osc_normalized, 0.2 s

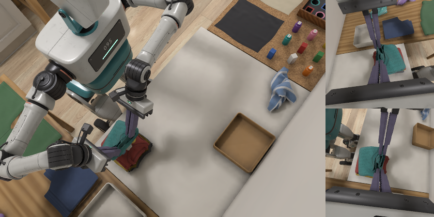R 378 -314 163, 16 36 -92, 99 -9 13, 3. L 385 -230 165, 6 -58 -81, -99 9 -14, 4. Base. Camera 692 -330 1065, -26 25 -93, 85 52 -10

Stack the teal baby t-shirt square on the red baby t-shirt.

[0.050, -0.006, -0.076, 0.003, -0.046, 0.000, 1.00, 0.048, -0.005, -0.076, -0.012, -0.035, 0.010, 0.96, 0.000, 0.000, 0.000]
